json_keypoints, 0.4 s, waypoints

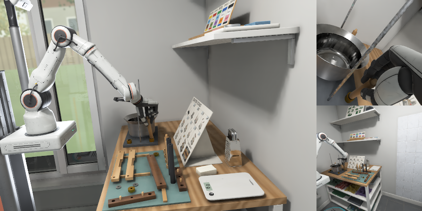R 626 138 153, 11 21 -97, 51 83 23, 9, tips 21 50 176, 35 80 178, 8 81 177, -15 61 79, -31 59 72. Base. Camera 656 -1246 554, 3 98 -21, 100 -5 -8
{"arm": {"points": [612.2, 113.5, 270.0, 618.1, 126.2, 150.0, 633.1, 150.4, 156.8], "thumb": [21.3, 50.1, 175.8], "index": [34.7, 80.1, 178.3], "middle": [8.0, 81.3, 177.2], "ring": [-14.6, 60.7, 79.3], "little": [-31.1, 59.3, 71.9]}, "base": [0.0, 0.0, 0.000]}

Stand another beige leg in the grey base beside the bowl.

{"arm": {"points": [611.6, 113.8, 265.7, 618.6, 128.5, 146.4, 628.9, 145.1, 150.7], "thumb": [26.2, 83.4, 162.0], "index": [30.0, 61.3, 170.4], "middle": [7.8, 67.1, 169.9], "ring": [-14.9, 61.1, 78.8], "little": [-30.5, 59.2, 71.9]}, "base": [0.1, 0.1, 0.000]}
